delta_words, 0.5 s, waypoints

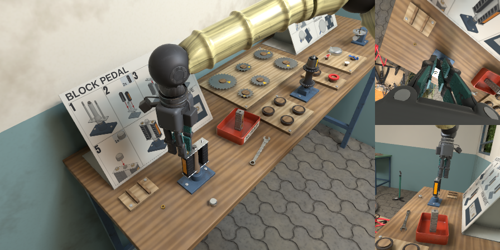R -50 517 503, 1 100 0, 48 -1 88, 16. Camera 667, -4 66 75, 100 6 0

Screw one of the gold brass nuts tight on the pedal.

R right 1 up 1 near 17 tipnear 1 ccw 62
